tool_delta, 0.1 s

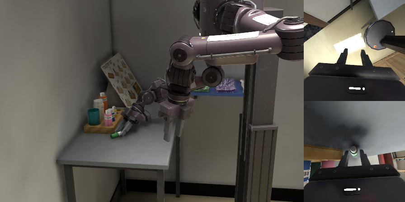R -167 667 1515, -60 64 -48, 62 0 -78, 34. L 55 456 1005, -12 98 12, 71 0 70, 41. Base. Camera 688, -1 32 95, 100 2 0

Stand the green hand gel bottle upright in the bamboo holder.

R501501500500500500493 L500500500 B500500500
